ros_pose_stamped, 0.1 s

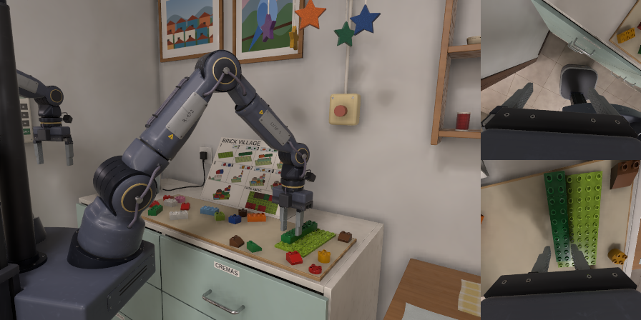R 332 -561 49, 0 0 -100, -51 -86 0, 40. L 358 259 213, 0 0 -100, 0 -100 0, 110. Base. Camera -544 -595 400, 96 21 -17, 21 -98 0
right_pose: {position: {x: 0.3316, y: -0.5613, z: 0.0485}, orientation: {x: -0.965, y: 0.264, z: 0.000, w: 0.002}}
right_gripper: {position: 0.0404}
left_pose: {position: {x: 0.3581, y: 0.2588, z: 0.2128}, orientation: {x: -1.000, y: 0.000, z: 0.001, w: 0.001}}
left_gripper: {position: 0.1100}
base: {forward: 0.0000, left: 0.0000, turn_left: 0.000}

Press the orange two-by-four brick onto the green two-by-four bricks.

right_pose: {position: {x: 0.3586, y: -0.5388, z: 0.0686}, orientation: {x: -0.945, y: 0.326, z: 0.000, w: 0.002}}
left_pose: {position: {x: 0.3578, y: 0.2591, z: 0.2127}, orientation: {x: -1.000, y: 0.000, z: 0.000, w: 0.000}}
